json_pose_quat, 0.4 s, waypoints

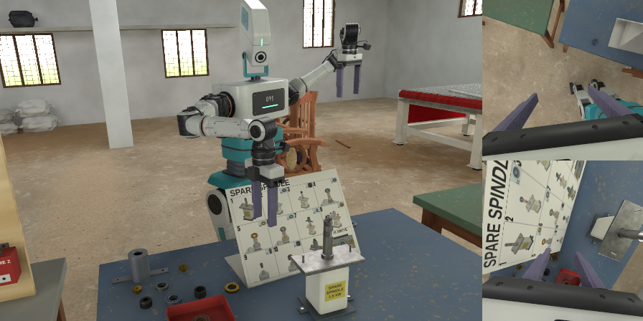R 542 -475 217, 0 0 -100, 97 -22 0, 62. L 341 300 478, 0 0 -100, 0 -100 0, 128. Base. Camera 1216 -1207 689, -69 66 -29, 70 71 -4
{"right": {"position": [0.542, -0.475, 0.217], "rotation": [0.001, 0.782, 0.623, 0.001], "gripper": 0.062}, "left": {"position": [0.341, 0.300, 0.478], "rotation": [0.000, -1.000, 0.000, 0.000], "gripper": 0.128}, "base": [0.000, 0.000, 0.000]}

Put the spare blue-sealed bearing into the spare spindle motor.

{"right": {"position": [0.577, -0.347, 0.279], "gripper": 0.069}, "left": {"position": [0.341, 0.300, 0.477]}}
